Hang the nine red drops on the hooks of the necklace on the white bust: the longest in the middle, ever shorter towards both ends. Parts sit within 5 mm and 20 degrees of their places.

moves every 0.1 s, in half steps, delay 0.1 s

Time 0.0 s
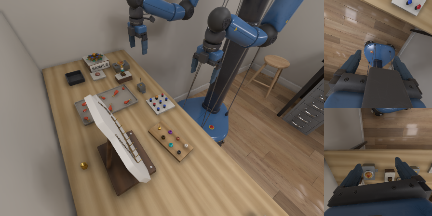C547 R469600446500600500570500429094e531561492 L548600391500600500430500571094e616565425

hold
R503498503
R507496504499500501500
R511492509497500506500
R517488511496500507500
R523484514494500508500
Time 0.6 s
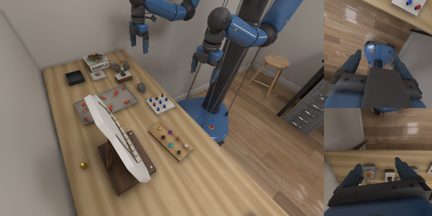C547 R470599448497600498570501429094e533562493 L547600391500600500430500571094e616565425

R527478519493500510500
R530476521491500511500
R530476521493500510500
R528476520493500510500
R527476519494500508500
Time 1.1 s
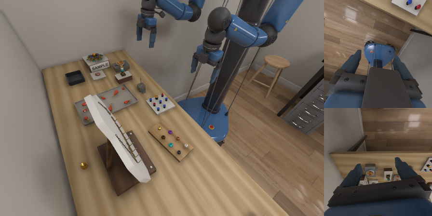C547 R478593453488599491570502429094e544565501 L548600391500600500430500571094e616565425

R521480516494500506500
R514488511496500504500
R508494506
hold
hold
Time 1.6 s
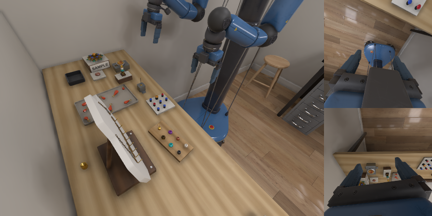C547 R482589456483598487570503429094e550567505 L548600391500600500430500571094e616565425

hold
B501500502
B505501509
B510502517
B516503525
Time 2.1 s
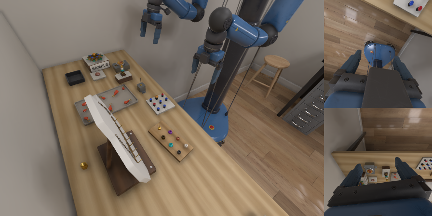C547 R482589453483598487571503430094e549567504 L549600389500600500428500570094e616565425

B520504533
B524505540
B528506546
B531506551
B533507556
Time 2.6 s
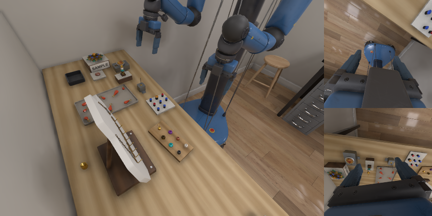C547 R481589423486598485581503441094e541567485 L557600369500600500419500558094e618565416

B534507559
B535508560
B536508561
B536508561
B535508559
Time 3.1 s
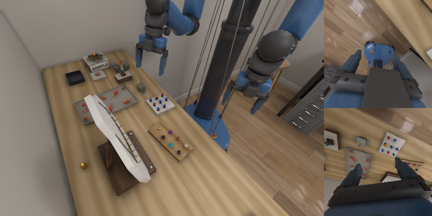C547 R490589377490598482592503462094e534567453 L575600342500600500408500538094e624565402

B533507555
B530506551
B527506546
B524505540
B520504534
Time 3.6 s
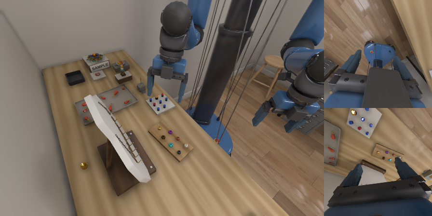C547 R505589340493598481598503481094e534567422 L596600323500600500402500519094e632565391

B515503526
B510502518
B505500509
hold
hold
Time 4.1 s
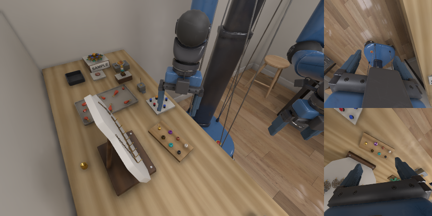C547 R513589327495598480599503488094e535567409 L605600317500600500401500512094e637565387

hold
hold
hold
hold
hold
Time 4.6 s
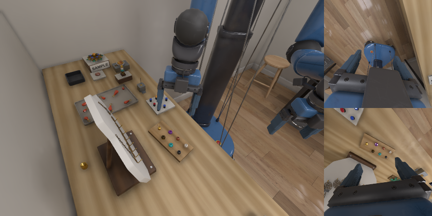C547 R513589328495598480599503488094e535567409 L605600318500600500401500512094e636565387

hold
hold
R480504508500500500460
R459510518500500500460
R435518528500500500460
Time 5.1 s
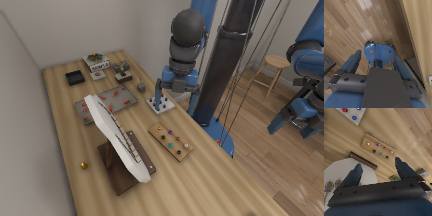C547 R510589329495598480599503488093e535567409 L605600318500600500401500512094e636565387

R414524535500500500460
R399522541500500500460
R391512543500500500473
R387504542
R385498541500502503500
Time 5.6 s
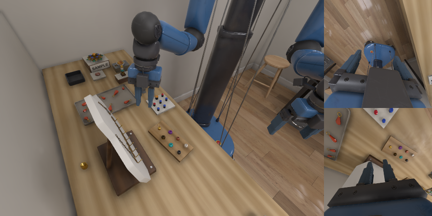C547 R484594339496598480599502488030e532567410 L605600318500600500401500512094e636565387

R385494538
R385494538501504504500
R385498541508512503500
R387502542517520497500
R395506539521526490500
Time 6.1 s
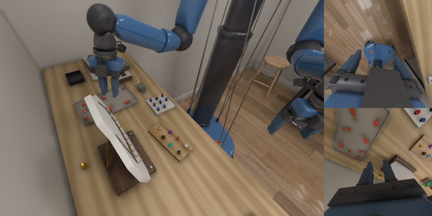C547 R452594350494598484598503482030e519564404 L605600318500600500401500512094e636565387

R408512535523526489500
R431518527518520493500
R458518517510514496500
R480512508504506499500
R494506503
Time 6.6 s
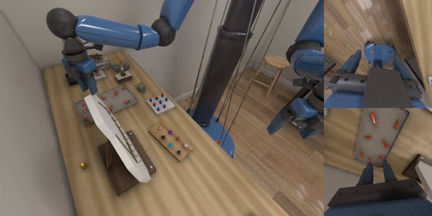C547 R433599357501600499593499464030e501556397 L604600317500600500401500512094e636565387

R500502500501500501500
hold
hold
hold
R500500500
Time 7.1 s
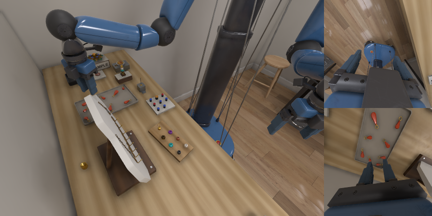C547 R432599357500600500593500464030e500556397 L605600318500600500401500512094e636565387

hold
hold
R503518503
R508540509499498501500
R523558526499484507500
R538566547499466513500
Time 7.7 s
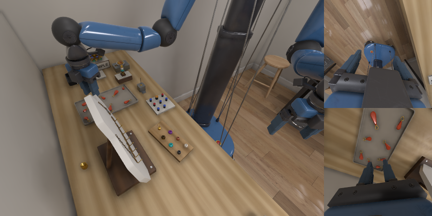C547 R434605359499600499594501467030e502557398 L605600317500600500401500512094e636565387

R555552572501444513500
R567532591503428508500
R567516596504430496500
R563508592507438487500
R545508571504458487500
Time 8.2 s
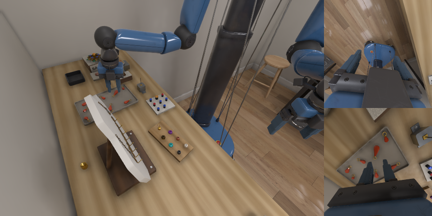C547 R450616381495600498597505522030e524566412 L605600318500600500401500512094e636565387

R528512548503480492500
R513510524
R506506509
hold
R500500500500500500500
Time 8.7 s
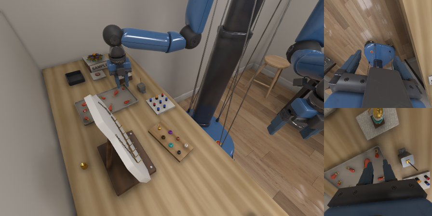C547 R455618390500600500593500536030e530567416 L605600317500600500401500512094e636565387

hold
hold
hold
R494506511500500500470
R491512523
R493518521
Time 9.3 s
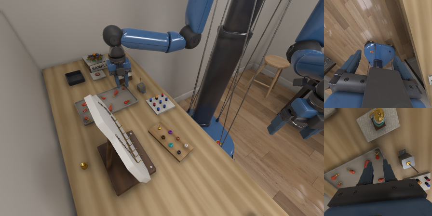C547 R454619392500600500593500536030e530567416 L605600317500600500401500512094e636565387

R496522513500502500500
R499520507
R500518503
R500512500
hold
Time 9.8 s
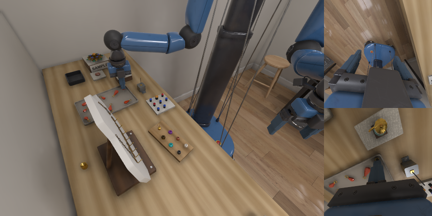C547 R454624394500600500593500536000e530567416 L605600318500600500401500512094e636565387

R501502493
R504502487
R507502484
R507502484
R506502483
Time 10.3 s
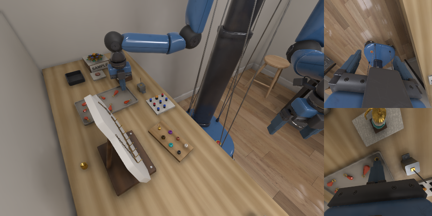C547 R454624392500600500593500536000e530567416 L605600318500600500401500512094e636565387

R506502483
R507502484
R507502484
R506502483
R506502483
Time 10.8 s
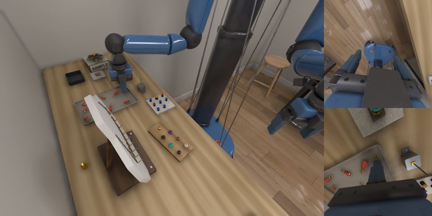C547 R456624388500600500593500536000e531567416 L605600318500600500401500512094e636565387

R506502486
R506500489
R504490490
R501478490
R503476489
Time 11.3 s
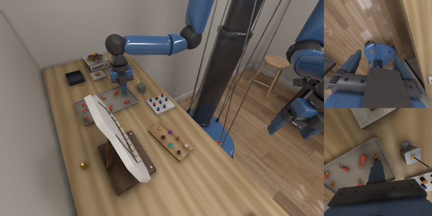C547 R458623384500600500593500536000e531567416 L605600318500600500401500512094e636565387

R504484487
R504492490
hold
hold
R500500500
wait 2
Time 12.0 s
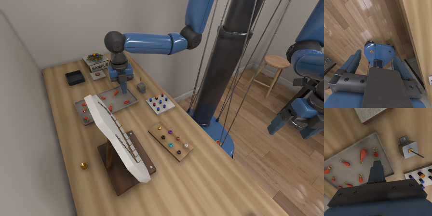C547 R458620382500600500593500536000e531567415 L605600318500600500401500512094e636565387

hold
R499502504500500500520
R496504510
R494504511
R496506510
R497508508
R499510507501498501500
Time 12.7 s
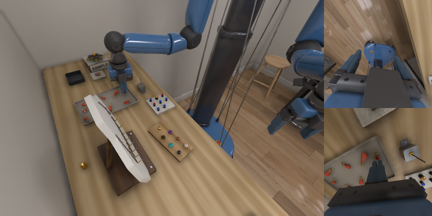C547 R457621384500600500593500536010e530567416 L605600318500600500401500512094e636565387

R497512506
R497512503
R499512501
R500512500
R500508500
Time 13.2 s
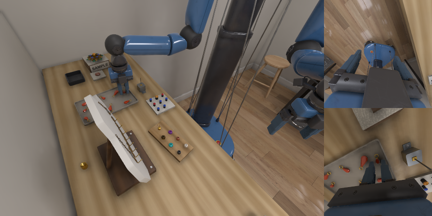C547 R457624385500600500593500537020e531567416 L605600318500600500401500512094e636565387

R500504500
R500502500
hold
hold
R501500501500500500480
hold
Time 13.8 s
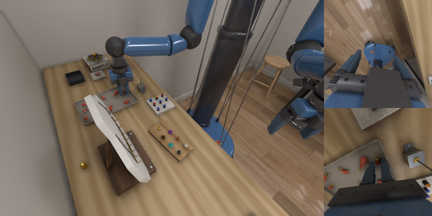C547 R457626385500600500593500536020e531567416 L605600318500600500401500512094e636565387

hold
hold
hold
hold
R501478496
R504452490500498503500
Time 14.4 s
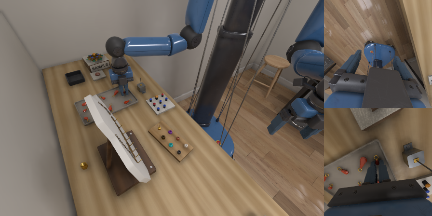C547 R457626385500600500593500536011e531567416 L605600318500600500401500512094e636565387

R511432472504488510500
R523424452507476518500
R538430431511466528500
R550442417514458537500
R556454408515450541500
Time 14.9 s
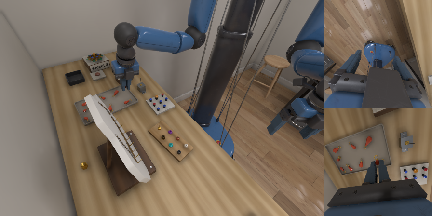C547 R463607373481598505582513555011e535567417 L605600318500600500401500512094e636565387

R557464404515444544500
R560472401515440550500
R561478397515436552500
R561482394517434554500
R561482391517436554500
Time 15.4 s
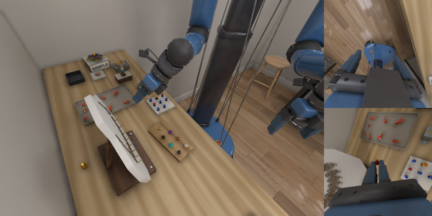C547 R480598346437578496530529591011e540567423 L605600318500600500401500512094e636565387

R561482389515436552500
R558484386514438551500
R554484381514444548500
R549486379513450544500
R534488381510456535500
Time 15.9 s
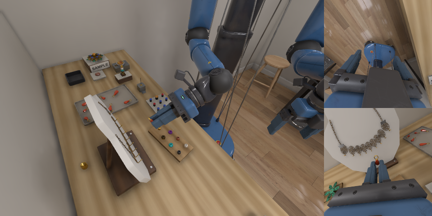C547 R496593315418544463465513593011e538567418 L605600318500600500401500512094e636565387

R517494390508466528500
R498500418504478518500
R483506449503488508500
R483506474
R490504490
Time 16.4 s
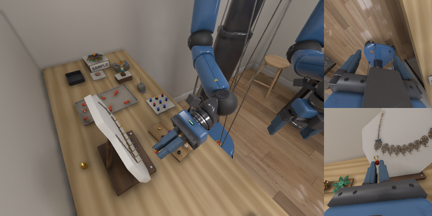C547 R498593292421531446444500583011e539566404 L605600317500600500401500512094e636565387

hold
R497500500
hold
R500500500
hold
hold
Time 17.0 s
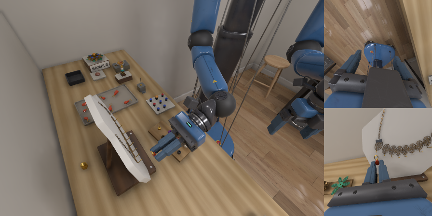C547 R497593291422531446444500583011e539566402 L605600318500600500401500512094e636565387

R489498494499500501500
R480496489497500500500
R479496487
R483500489497500497500
R486504491
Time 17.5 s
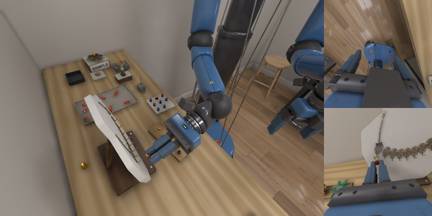C547 R494592289422531446444502583011e538565400 L605600318500600500401500512094e636565387

R490504493
R493504496
R493504496
R493506496
R493506496499502501500
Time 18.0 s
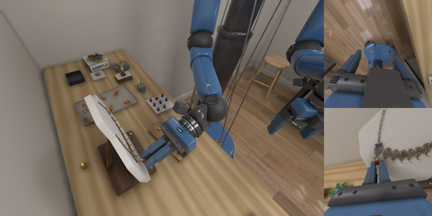C547 R491594287422531446444503583011e538565398 L605600318500600500401500512094e636565387

R494506497
R497508497497500503500
R497506497
R497502500497500503500
hold
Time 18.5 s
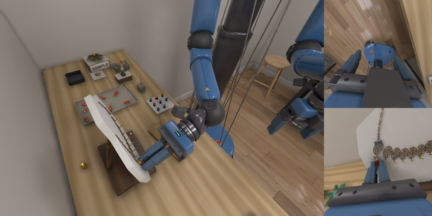C547 R490596286421528446444503583011e538564397 L605600318500600500401500512094e636565387

R500500500
hold
hold
R500500500500500500510
R500500500500500500508
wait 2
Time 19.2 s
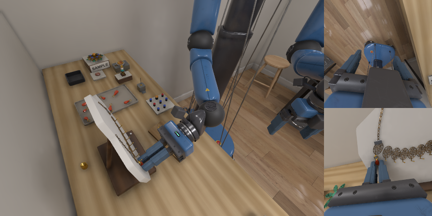C547 R490596286421527446444503583017e538564396 L605600318500600500401500512094e636565387

hold
hold
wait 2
R507496507
R516492513
R525486523
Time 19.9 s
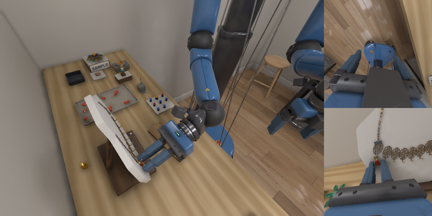C547 R490596287421527446444503583019e538565397 L605600317500600500401500512094e636565387

R531482537499502499500
R527478569494512491500
R514478599487524482500
R490484617480536472500
R464492623476546465500
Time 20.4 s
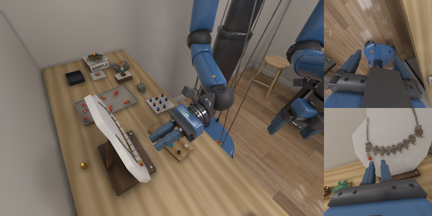C547 R496591302418531452453511587019e539567410 L605600317500600500401500512094e636565387

R443500621472556457500
R429506613468562453500
R419512603465568450500
R416514594465570450500
R413514580465570450500
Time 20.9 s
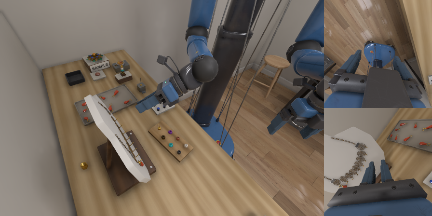C547 R481591333419557483513544589019e538567422 L605600318500600500401500512094e636565387

R411518569466572452500
R405520560468574453500
R401522550468574453500
R395526539471572453500
R392530528473570456500
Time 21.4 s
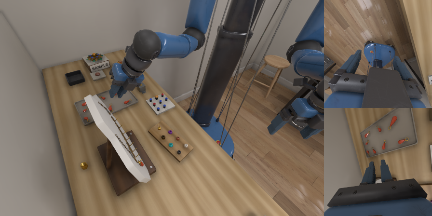C547 R456596351451587505581543539019e531566409 L605600318500600500401500512094e636565387

R392534514478566460500
R395538502480560463500
R408540493485548470500
R424544486489538477500
R442546484492528486500
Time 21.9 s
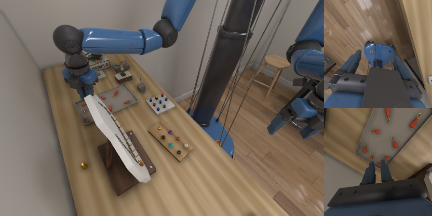C547 R427607354491600504597510479019e500555394 L604600318500600500401500512094e636565387

R462544487496516493500
R482536490497508497500
R494520494
R499508499
hold
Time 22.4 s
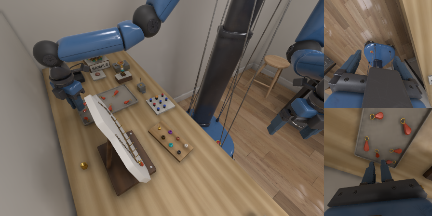C547 R418617351500600500593500463019e486545390 L605600318500600500401500512094e636565387

hold
hold
hold
hold
R500506500491516506481
R499510501483534511500
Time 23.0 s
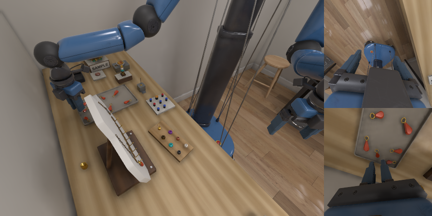C547 R417618351499600499593501462019e487545390 L605600317500600500401500512094e636565387

R499510504480542514500
R494508500477546517500
R493510499477546517500
R493512499480544517500
R494516497484530513500
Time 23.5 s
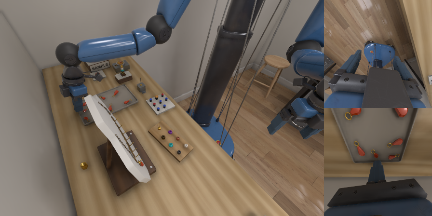C547 R416621351481597483569501428000e497554397 L605600318500600500401500512094e636565387

R497518497491514506500
R496512499497506503500
R497506500
R504504504
R510500507
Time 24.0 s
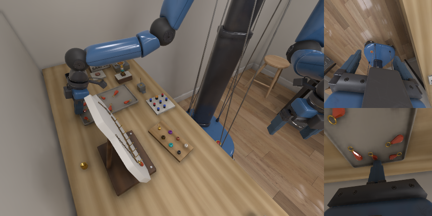C547 R415624351474595480560500420000e500557399 L605600318500600500401500512094e636565387

R514498509
R513500510
R510500507
R507498504501498499500
R506490500507486493500
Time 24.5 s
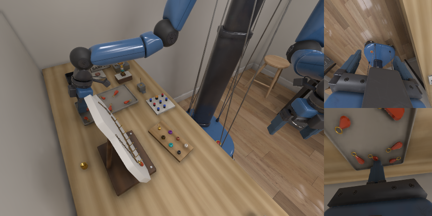C547 R418624353474595481560500420000e503558401 L605600318500600500401500512094e636565387

R501480496514472489500
R503480494520458486500
R506488497524450482500
R506494500526450480500
R504494501521454482500
